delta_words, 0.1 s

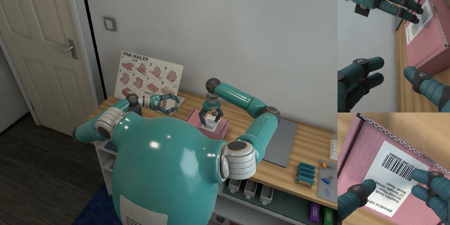R 209 973 1063, 3 100 4, -99 4 -11, 45, tips 0 -32 145, 12 30 146, -12 31 146. L 28 917 1131, 97 22 11, -18 94 -29, 25, tips 0 21 145, 12 -20 147, -12 -20 147. Base. Camera 1890, -1 65 76, 100 1 0

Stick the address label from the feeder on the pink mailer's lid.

R left 1 down 18 near 2 tipaway 0 open 1t500500500i500500500m500500500 L down 1 near 1 tipaway 0 close 1t500499500i500501500m500501500 B500500500
